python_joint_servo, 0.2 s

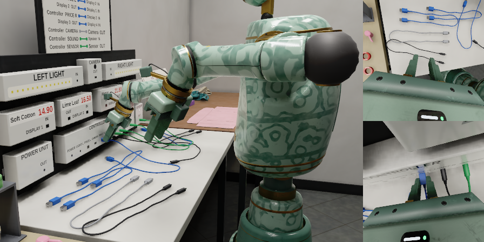R joints 73 15 -79 75 64 -91 98, 624 -83 69, 51 -7 -86, -16 -99 -1, 15. L joints 90 103 -87 139 103 -67 27, 359 351 203, 43 -26 -87, -50 -87 1, 28. Torso joints 334. Base. Camera 198 1179 425, 11 -97 -22, -99 -11 0
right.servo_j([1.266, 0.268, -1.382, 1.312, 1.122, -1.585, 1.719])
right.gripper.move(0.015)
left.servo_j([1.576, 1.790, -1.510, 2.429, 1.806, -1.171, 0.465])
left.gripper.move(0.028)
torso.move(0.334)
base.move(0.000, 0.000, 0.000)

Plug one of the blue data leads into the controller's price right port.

right.servo_j([1.266, 0.257, -1.378, 1.269, 1.105, -1.553, 1.686])
right.gripper.move(0.000)
left.servo_j([1.574, 1.776, -1.511, 2.418, 1.806, -1.174, 0.468])
